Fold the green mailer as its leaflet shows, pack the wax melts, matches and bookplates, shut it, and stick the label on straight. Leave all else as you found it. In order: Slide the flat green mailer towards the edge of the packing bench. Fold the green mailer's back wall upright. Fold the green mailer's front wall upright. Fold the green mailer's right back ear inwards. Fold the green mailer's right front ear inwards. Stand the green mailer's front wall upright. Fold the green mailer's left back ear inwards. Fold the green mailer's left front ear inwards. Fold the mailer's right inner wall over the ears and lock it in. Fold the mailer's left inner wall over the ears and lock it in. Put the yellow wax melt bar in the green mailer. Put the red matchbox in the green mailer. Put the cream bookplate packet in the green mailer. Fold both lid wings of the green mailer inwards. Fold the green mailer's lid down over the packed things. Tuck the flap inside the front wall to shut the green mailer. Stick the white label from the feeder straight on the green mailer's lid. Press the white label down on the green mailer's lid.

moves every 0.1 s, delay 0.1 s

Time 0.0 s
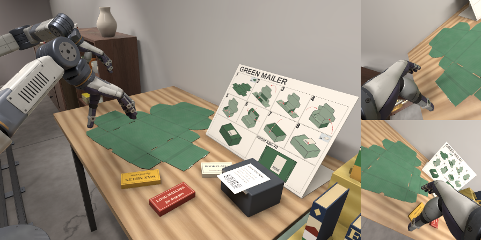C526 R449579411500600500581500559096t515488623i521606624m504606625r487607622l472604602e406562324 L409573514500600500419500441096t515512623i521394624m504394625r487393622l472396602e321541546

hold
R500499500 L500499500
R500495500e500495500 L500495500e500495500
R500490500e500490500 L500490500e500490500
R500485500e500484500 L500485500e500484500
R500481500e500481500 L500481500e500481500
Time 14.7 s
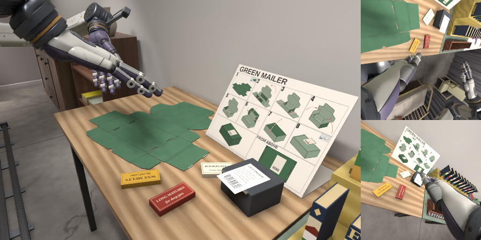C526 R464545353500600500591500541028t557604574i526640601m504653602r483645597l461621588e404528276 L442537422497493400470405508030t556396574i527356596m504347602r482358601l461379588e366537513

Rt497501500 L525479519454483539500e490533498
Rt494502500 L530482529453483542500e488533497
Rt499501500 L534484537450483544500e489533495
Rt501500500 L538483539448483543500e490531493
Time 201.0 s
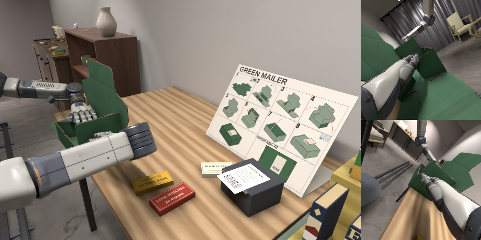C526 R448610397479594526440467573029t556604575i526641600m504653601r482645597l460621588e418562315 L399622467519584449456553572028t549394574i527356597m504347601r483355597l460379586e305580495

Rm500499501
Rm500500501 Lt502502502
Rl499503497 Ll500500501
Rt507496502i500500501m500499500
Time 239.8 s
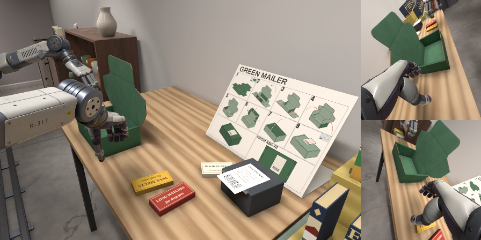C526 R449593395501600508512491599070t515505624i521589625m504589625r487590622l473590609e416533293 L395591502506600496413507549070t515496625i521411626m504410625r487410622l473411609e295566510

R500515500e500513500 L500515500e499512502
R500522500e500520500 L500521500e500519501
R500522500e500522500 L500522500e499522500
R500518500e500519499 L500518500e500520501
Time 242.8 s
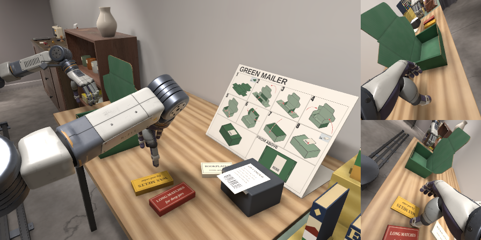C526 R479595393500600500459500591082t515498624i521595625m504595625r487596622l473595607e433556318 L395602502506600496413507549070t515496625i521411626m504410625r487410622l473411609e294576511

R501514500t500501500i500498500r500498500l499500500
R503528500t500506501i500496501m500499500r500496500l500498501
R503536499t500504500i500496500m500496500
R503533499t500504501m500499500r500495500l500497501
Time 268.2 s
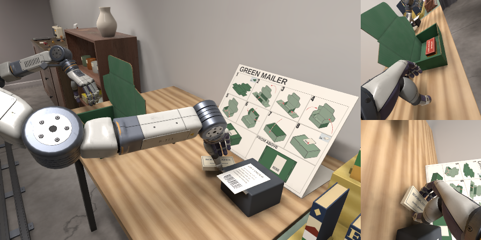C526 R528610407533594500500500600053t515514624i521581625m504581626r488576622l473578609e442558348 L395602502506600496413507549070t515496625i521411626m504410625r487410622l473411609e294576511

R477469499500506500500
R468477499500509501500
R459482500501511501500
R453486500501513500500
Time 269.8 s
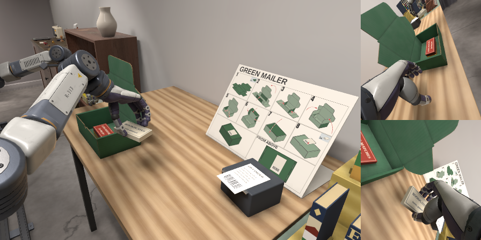C526 R463586413527595482557499582053t515514624i521581625m504581626r488576622l473578609e432560321 L395601502506600497413507549070t515496625i521411626m504410625r487410622l473411609e294576511

R468504542499508500500
R469504542499508500500
R469504542500508500500
R469504542500508500500
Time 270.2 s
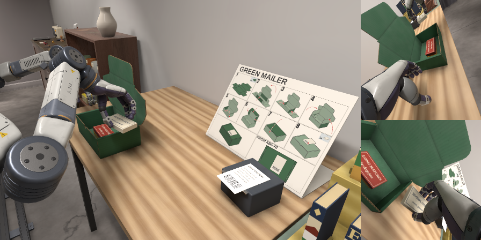C526 R450587429525594478567500574053t515514624i521581625m504581626r488576622l473578609e433572345 L395602502506600497413507550070t515496625i521411626m504410625r487410622l473411609e294576511

R469504542500508500500e492511559
R469505541500508500500e489507557
R470505541500508500500e491500553
R473509537500507500500e498490544
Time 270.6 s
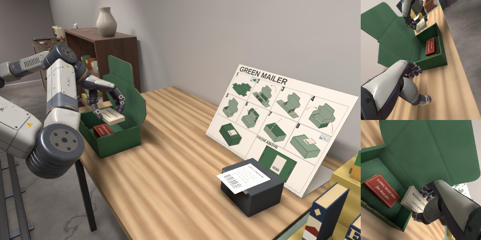C526 R437589446522595476575500566053t515514624i521581625m504581626r488576622l473578609e430577369 L395602502506600497413507550070t515496625i521411626m504410625r487410622l473411609e294576511

R479516529500506500500e497492532
R486526519500504500500e492503516
R492535510e488512502
R497536503e491512493
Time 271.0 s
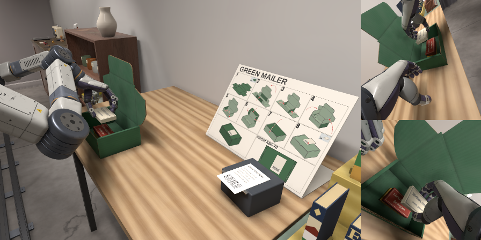C526 R428595458520594474580500559053t515514624i521581625m504582626r488576622l473578609e427576383 L395602502506600496413507549070t515496625i521411626m504410625r487410622l473411609e294576511

R499531500e494509492
R500522500
R500514500t501513499i499492500m500495499
R500507500501501500500t501507499i499496500m500497499
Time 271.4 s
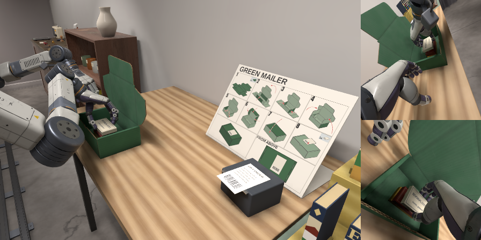C526 R427608459520594474581500559053t515514624i521581625m504582626r488576622l473578609e424580380 L395602502506600496413507549070t515496625i521411626m504410625r487410622l473411609e294576511

Rt500499500i501500500m500500501
R501501500t500498500i501502500m500502500r500502500l500502500
Rt500496500i500504500m500504500r500505500l500505500
Rt500492500i500508500m500508500r500513500l500512500
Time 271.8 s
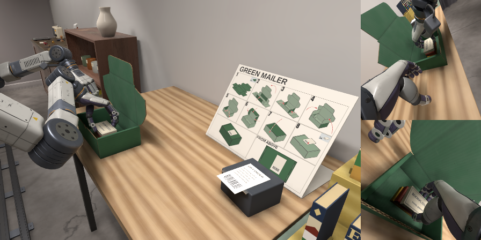C526 R427609459520595474581499559056t515512624i521582625m504582626r488576622l473578609e424580380 L395601502506600496413507549070t515496625i521411626m504410625r487410622l473411609e294576511

Ri500506500m500507500l500511500
Rt500496500i500503500m500503500
hold
hold
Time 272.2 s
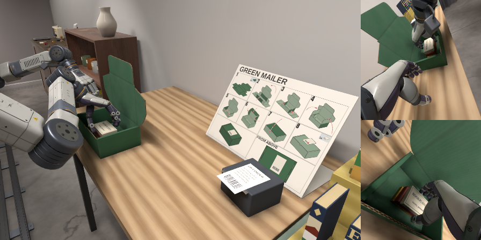C526 R427610459519595474581499559070t515505625i521589626m504590626r488588622l473590609e424580379 L395602502506600496413507549070t515496625i521411626m504410625r487410622l473411609e294576511

hold
R501481497 L503496503495495500500t500497500i500501500m500501500r500502500l499499500
R502462493500500501500 L507492506489489500500t500490500i500504500m500503500r500504500l499501500
R505456490503500502500 L508490508486486500500t500496500i500501500m500501500r500503500
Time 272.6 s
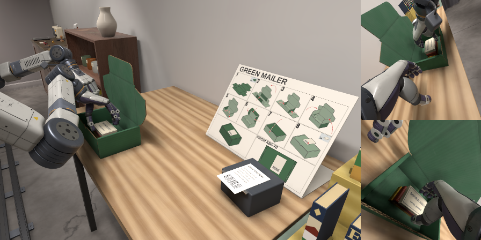C526 R427605458519595474581499559069t515505624i521589626m504589626r488589622l473589609e424580380 L396600503506600492411509545068t515494625i521411626m504411625r487411622l473411609e294576511

R508466486505500504500 L508491507487487500500t500487500i500507500m500505500r500504500l500503500
R513475482509500507500 L508490508487487500500t500498500i500501500m500501500
R516484479512499509500e510499462 L509490507487486500500t500490499i500506500m500504500r500504500l500503500
R517490476514499510500e507501452 L508491507487486500500t500500499i500501500m500501500
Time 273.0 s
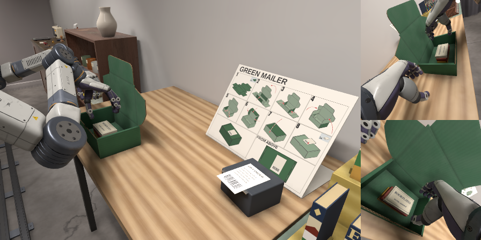C526 R431592453512598483581500559069t515505624i521589626m504589626r488589622l473589609e428577375 L399596505510596475405516525054t515485625i521416626m504414625r487416622l473414609e296577510

R518492475515500510500e503501448 L508491507487487499500t500491499i500506500m500504500r500503500l500503500
R518493475516500511500 L507490507486487499500t500502500i500501500m500501500
R518494475516500511500 L507491508487486500500t500503501i500503500m500505500r500504500l500503500
R518494475516500511500 L508491507487486500500m500505500r500503500
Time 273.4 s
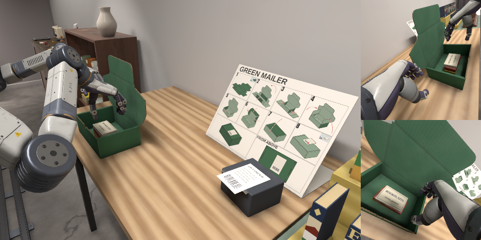C526 R437589444498600505580499559069t515505624i521589626m504589626r488589622l473589609e430577355 L402592507516590460402519503047t515480624i521420626m504417625r488419622l473417609e296578509

R518494475515500511500t500501500 L508491507487487500500t500501500i500504500m500505500r500504500l500504500
R519494476516500511500t500506500i500498500m500499499 L507491507486487500500t500497500i500502500m500500499
R520495477516500511500t500503500i500496500m500496500r500497500l499499500 L507491508487487500500t501489498i500505499m500501499r500504500l500504500
R521495479516499511500t500504500i500498500m500499500 L507492507487487500500t500495500m500502500
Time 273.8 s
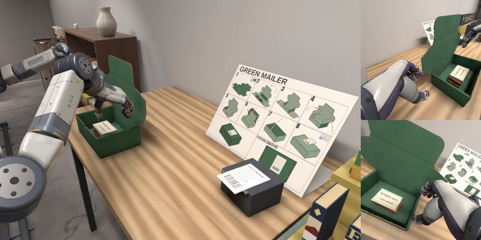C526 R444586435483595526581498559065t515508624i521588626m504588625r488589622l473589609e427575334 L406588510525581447403518481045t515482624i521423626m504421625r488423622l473421609e297580507

R523495481515499511500t500504500i500496500m500496500r500496500l499498500 L508492507487486499500t501488498i500508499m500506500r500504500l500503500
R526495484515500510500i500496500m500495500r500496500l499500499 L507492506487486500500t499502501i500502501m500504501r500502500
R527495486516500511500t500504500i500490500m500489500r500495500l499496499 L507491506487487500500t499501500i500502500m500505500r500503500l500503500
R528495487516500511500t500504500i500495500m500495500r500495500l499496498 L507491506487487500500t499502500m500501500
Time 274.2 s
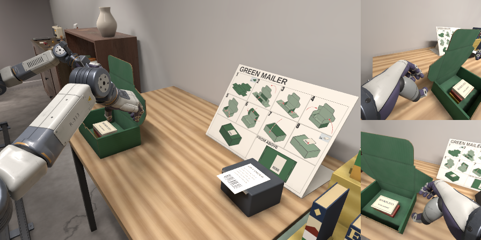C526 R454584428469584545580498559056t515512624i521583626m504583625r488584622l473583611e422571318 L409584512536571439409513461032t516475624i521429625m504426625r488427622l473424609e297581506

R528495487516500511500t500509500i500491500m500491500r500490500 L507493506488488500500t500493499i500503499m500501499r500503500l500503500
R529495488515500511500t500509500m500495500r500495500l500494499 L506494505490490500500t500498500i500501500m500501500
R529496491515500510500t500508500m500495500r500494500 L504495504492492499500t501492499i500504500m500503500
R528496500512500507500t500504500i500495500m500495500r500494500l500494500 L503496502494494500500t500501500i500499500m500500501
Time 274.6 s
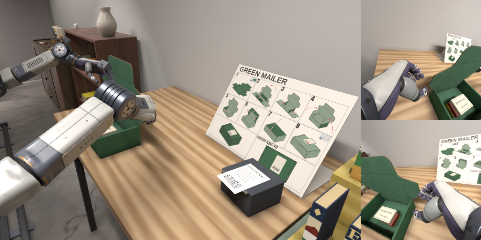C526 R465581423457566562581497559038t515520625i521573626m504574625r488576622l472577609e419571314 L412581514546560435416505445028t515472624i521431625m504428625r488430622l473427609e297583504

R527498509508500505500t500499500i500499500m500499500 L502498501496496500500t501493499i500504500m500502500
R521499514t500504499i500496499m500498499 Lt499506501i500499500
R514500512t500500499i500499500m500499500 Li500499501
R506499507t500505499i500497499m500498499
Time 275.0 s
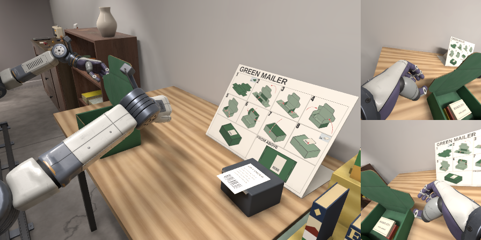C526 R474580427453557567581496559032t515524624i521570625m504571625r488570622l472572609e421575322 L413580515550557435419503441025t515471624i521432625m504430625r488430622l473428609e297584503

Rt501508498i500495499m500497499 L499499500
Rt501512498i500494499m500497499 Lt500501500
Ri500495499
Rt499493502i500504501m500501501
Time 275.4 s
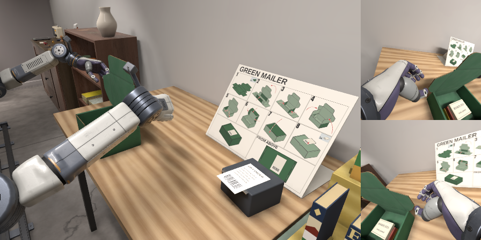C526 R475579428453557567581496559018t516533622i521564624m504568624r488570622l472572609e423575324 L413580515550557435419503441030t515476624i521430626m504430625r488430622l473428609e297584503

R497500505500501501500t499493502i500503501r500497500l500497500 L504500495500499501500t501498500i500503499r500503500l500503500
R490500515499502502500t500500501i500500501m500500501 L512500485499499502500t501492499i500506499m500502500
R484500524498502502500t500502501m500496501r500495500l500495500 L519500477498498502500t500496500i500506500m500504500r500505500l500505500
R483501527498502502500m500495500l500496500 L521500476498498502500t500497500m500504500r500504500l500504500
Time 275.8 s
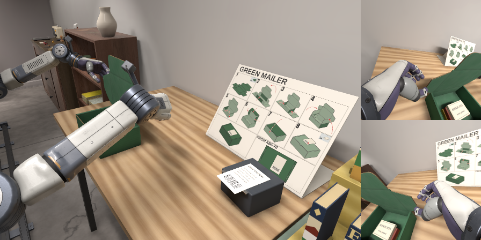C526 R473579432454557568582498558022t515530624i521566625m504568625r488567622l472570609e423575324 L416580511549557435420501441024t515472624i521434625m504431625r488433622l473430609e299584503

R486500522499502502500t499502500i500496500m500495500r500494500l500495500 L516500481499498502500t500498500i500504500m500505500r500505500l500505500
R491500513t500504500i500496500m500494500l500495500 L509500489t500497500i500505500m500505500r500505500l500505500
R497499505499501501500t500505500i500496500m500495500r500494500l500495500 L503500495i500505500m500505500r500505500l500505500
R499500502i500496500m500495500r500494500l500495500 L501500499t500497500i500505500m500505500r500505500l500505500
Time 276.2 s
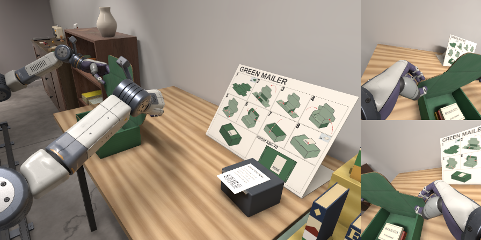C526 R468580439454557568583501556013t515533624i521561625m504561626r488561622l472564609e423576328 L421580505550557435421499439015t515469624i521440625m504437625r488439622l473436609e304585501

R498500500500504500500t500504500i500496500m500494500r500494500l500495500 L499500499500496500500t500497500i500505500m500505500r500505500l500505500
R495501498500510500500t500505500i500495500m500495500r500494499l500495500 L497501496500489501500i500505500m500505500r500506500l500505500
R492500496500516500500t500505500i500495500m500494500r500494499l500495500 L494500493500483501500t500497500i500506500m500505500r500506500l500505500
R490500496500519499500t500505500i500495500m500495500r500499500l500495500 L493499492500481500500t500497501m500505500r500505500l500505500
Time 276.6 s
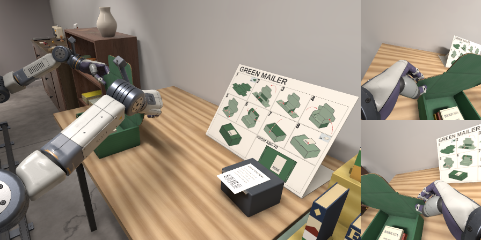C526 R467580439460557571588502548003t515538625i521556625m504555626r488555622l472558609e422577327 L421580504555558440427498431007t515466624i521446626m504443625r488445622l473442609e303587499

R489500497500520499500t500500499i500495500 L493499492500480500500t500496500m500505500l500504500
R489500498500521500500t500508497i500498499m500498498r500497499l500495500 L494500491500480500500t500499500m500502500r500502499l500504500
R489500499500521501500t502514494i499496497m500497497r500496498 L495500489500480500500t500494498i500504498m500500499r500503499l500505500
R487500499500520500500t503520493i499494497m500496497r501495498 L496500487500480500500t501488496i499507497m500501498r501504498
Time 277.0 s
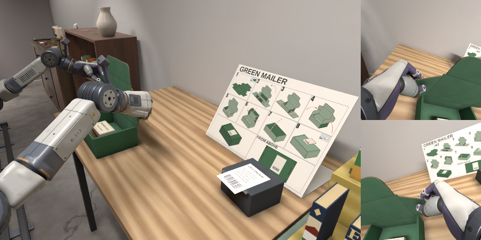C526 R464580438482558580598501522000t514538624i521552625m504553626r487555623l472552609e414583325 L419580502570558458449498414001t515464625i521449626m504447626r487447622l473448610e301593490

R485500500500520500500r501494498 L496501484500480500500t502484494i499509496m500503498
R484500502500521500500t503517494m500494497r501495498 L497501482500480501500r501505498e512513467
R482500505500521501500i500492496r501495498 L499501480500480501500i499510496m500504499r501504498e511507479
R481501508500520501500i500491496 L501501479500480500500i499511496e513503489
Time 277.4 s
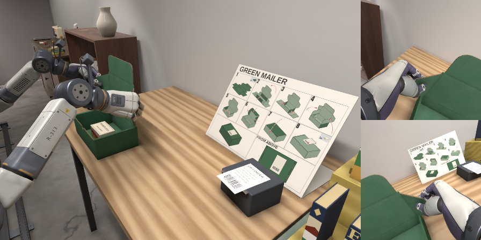C526 R460579437506558581600500493000t515541624i520554625m503554625r487554622l472550609e403593333 L417580497578559479475499403000t515462623i521449625m504448624r487448622l473451609e304600476

R480501511500519501500r500498499 L504501478500481500500r500502499e517501492
R480500513500518500500 L506501476500482500500i500512495r500501500e522499491
R480500515500515500500t500508497i499494498m501498499r500501500 L508501476500486501500t501493498i500506498m500501499e523497493
R481500515500510500500t499500500i500499500m500501500e488506528 L509501477500490501500t499500500i500501500m500499500r500499500e521496498
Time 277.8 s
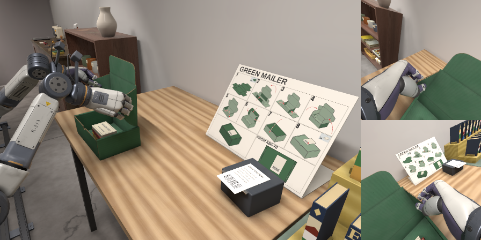C526 R453579440527558577594500467000t516541624i521556626m503552625r488551620l472550609e391602348 L418579490582558501502499400000t516462624i520447626m504449624r488450621l473451609e310601472

R482500515499506501500t499498500i500501500m500503500r500503500l500502500e501501517 L509501479500494501500t499501499i499500499m500497500r500497500l500498500e518494504
R483501516499503501500t498496500i500501499m499503500r500505500l500505500e511498510 L509501479500496501500t499503499i500499499m500496500r500495500l500496500e516493507
R486501514500501501500t498500499i500496498m500500499r500502500l500503500e510497507 L508502482t499500499m500499500r500498500l500498500e513494506
R489501510500500501500t498500499i500495498m500502500r500503501l500503500e505499505 L506502486t499500499i500500499m500497500r500497500l500497500e508497502
